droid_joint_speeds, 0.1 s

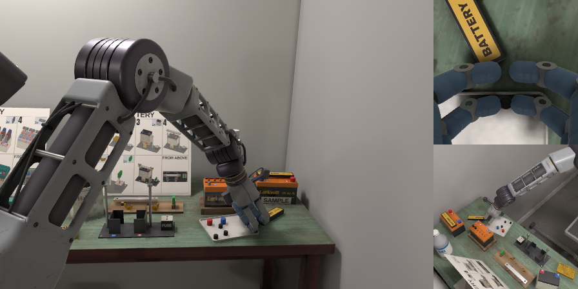R joints -55 36 89 -27 37 147, 775 532 12, 42 12 -90, 29 -96 0, 6, tips 18 -11 131, 18 11 131, -18 12 131, -18 -13 131. Torso joints 213. Camera 565 -303 454, 11 96 -25, 99 -10 4

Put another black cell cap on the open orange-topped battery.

[-0.04, -0.06, -0.22, 0.18, 0.25, -0.26, 1.00, 0.000, 0.009, 0.000, 0.000, -0.011, 0.000, 0.000, 0.000, 0.000, 0.000, 0.000, 0.000, 0.000]
